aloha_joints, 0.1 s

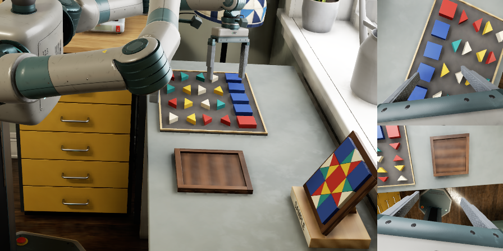R joints 109 20 -80 116 -66 97 -81, 442 -21 227, 0 0 -100, 0 -100 0, 128. L joints 75 68 -63 92 96 -95 -24, 589 470 71, 4 -24 -97, -75 -65 13, 128. Torso joints 636. Camera 707 -1547 967, -10 87 -48, 98 16 8
[1.303, 1.179, -1.106, 1.601, 1.679, -1.657, -0.425, 1.00, 1.907, 0.349, -1.388, 2.019, -1.156, 1.692, -1.416, 1.00, 0.636]

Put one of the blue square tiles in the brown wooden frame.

[1.418, 1.095, -1.221, 1.569, 1.652, -1.684, -0.519, 1.00, 1.906, 0.349, -1.388, 2.020, -1.156, 1.691, -1.415, 1.00, 0.637]
